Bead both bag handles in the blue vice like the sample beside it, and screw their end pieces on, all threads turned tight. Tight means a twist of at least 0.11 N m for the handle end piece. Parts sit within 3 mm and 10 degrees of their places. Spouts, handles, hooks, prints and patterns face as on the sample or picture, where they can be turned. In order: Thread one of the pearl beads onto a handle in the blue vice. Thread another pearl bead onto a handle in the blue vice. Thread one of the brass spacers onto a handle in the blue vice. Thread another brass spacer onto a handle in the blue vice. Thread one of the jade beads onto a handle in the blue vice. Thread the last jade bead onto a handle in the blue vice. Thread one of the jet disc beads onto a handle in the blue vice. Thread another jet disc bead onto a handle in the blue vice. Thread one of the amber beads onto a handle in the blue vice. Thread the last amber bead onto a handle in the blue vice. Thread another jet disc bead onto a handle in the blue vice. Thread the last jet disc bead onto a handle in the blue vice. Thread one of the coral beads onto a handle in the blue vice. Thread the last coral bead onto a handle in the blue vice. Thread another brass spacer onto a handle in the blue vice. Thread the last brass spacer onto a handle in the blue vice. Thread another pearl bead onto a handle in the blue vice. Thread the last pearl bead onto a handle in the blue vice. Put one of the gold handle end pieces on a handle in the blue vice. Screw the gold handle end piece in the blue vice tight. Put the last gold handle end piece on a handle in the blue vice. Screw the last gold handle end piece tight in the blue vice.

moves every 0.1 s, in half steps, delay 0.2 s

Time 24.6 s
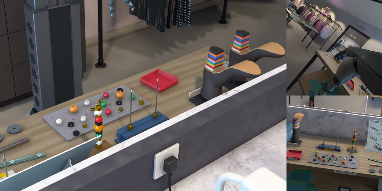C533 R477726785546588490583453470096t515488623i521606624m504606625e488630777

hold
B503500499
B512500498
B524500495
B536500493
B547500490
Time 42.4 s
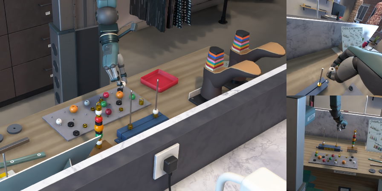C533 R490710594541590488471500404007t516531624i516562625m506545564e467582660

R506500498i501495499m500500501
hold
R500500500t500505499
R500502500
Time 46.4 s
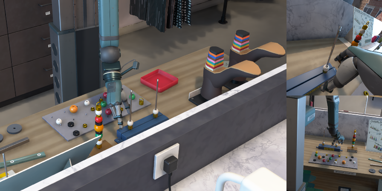C533 R486746598534593489479496402050t515503623i515591626m506543574e466615655

R498514564493444548500t501510486i501488483
R506518562493442548500t501511489i501490485
R508520562493442546500t501511495i501491493
R510522564493442544500t500507498i501490498
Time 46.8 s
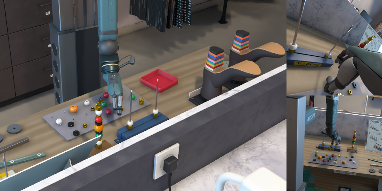C533 R483749611504599490521490403029t516517608i516577609m506543574e468612655

R510522566493444542500i501495500
R508522566493450536500t501500500i501495500
R503518554493464526500i500497500
R499510538496478516500t500502500i500497500
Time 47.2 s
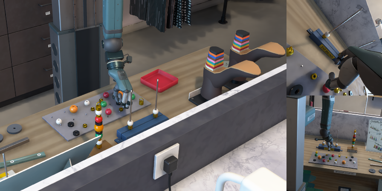C533 R484752622482597482557496418018t516524606i517569608m506543574e472613656

R499504520t500504500
R500502506500498502500t500500499
Rt500502499i501496499m500500499
Rt500500499i500499500m500501500
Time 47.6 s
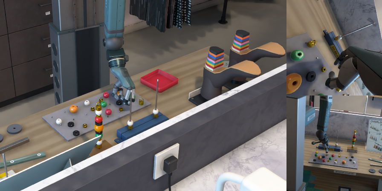C533 R483754629475594476568500427014t517526606i517566608m506543574e475616657

Rt500503500i500497499m500500499
R500508500t500501501i499502500m500500501
R500520500i500502500
R500534500
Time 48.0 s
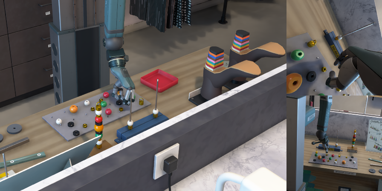C533 R483755629475594477568500427011t517528606i518564607m506543573e475616657

R498542500
R498536502
R500524500t500505500i500495500
R502512500
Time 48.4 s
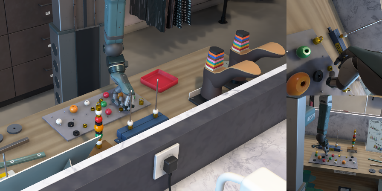C533 R483763629475594477568500426012t517528606i518566608m506543574e475624658

Rt501504500i501495500
R500502502i501496501
Ri500496501
Rt500498499i500499500
